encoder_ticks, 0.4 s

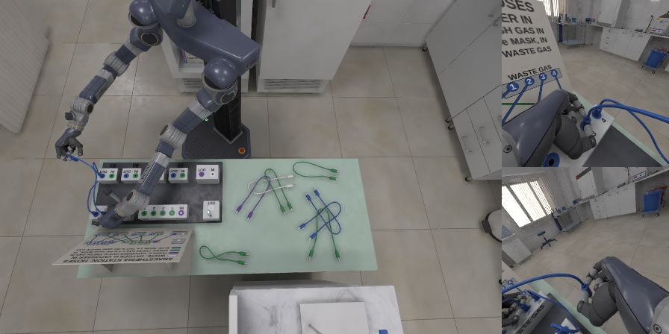R joints 40 49 -68 81 37 -36 78, 675 -107 891, 37 75 -54, 90 -44 0, 3, tips 17 33 107, 18 57 108, 7 45 63, -10 43 55, -22 42 51. L joints -14 56 52 45 6 -55 -8, 741 135 813, 17 -66 -73, -97 -24 -1, 8, tips 20 -30 107, 19 -60 108, 6 -45 63, -10 -43 56, -22 -42 51. Torso joints 508. Base. Camera 500 708 1963, -29 -22 -93, -68 73 4
2508,2607,1277,2964,2467,1640,2931,3,17,33,107,18,57,108,7,45,63,-10,43,55,-22,42,51,1894,2689,2645,2555,2119,1420,1957,8,20,-30,107,19,-60,108,6,-45,63,-10,-43,56,-22,-42,51,508,0,0,2048

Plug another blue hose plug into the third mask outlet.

2508,2607,1277,2964,2468,1640,2930,0,17,40,103,20,48,102,7,45,63,-10,44,55,-21,41,51,1896,2692,2643,2577,2118,1395,1961,13,18,-27,107,18,-68,108,6,-43,73,-10,-40,62,-21,-39,56,509,0,0,2048
